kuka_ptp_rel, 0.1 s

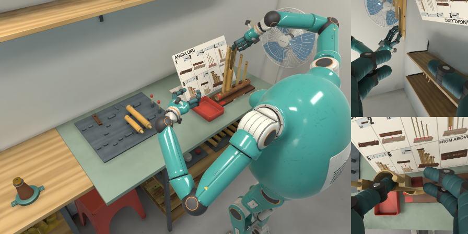R joints 85 86 -52 124 83 -71 162, 485 -228 322, 61 19 -77, -5 -96 -27, 36, tips 0 -27 145, 12 26 147, -12 26 146. L joints 5 50 18 125 124 -55 -140, 372 209 295, 37 -93 -1, 93 37 0, 48, tips 0 33 145, 12 -32 147, -12 -32 146. Torso joints 483. Base. Camera -299 833 961, 59 -47 -66, -64 -77 -2

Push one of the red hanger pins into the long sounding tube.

R: GRIP(43.8)
L: GRIP(48.2)
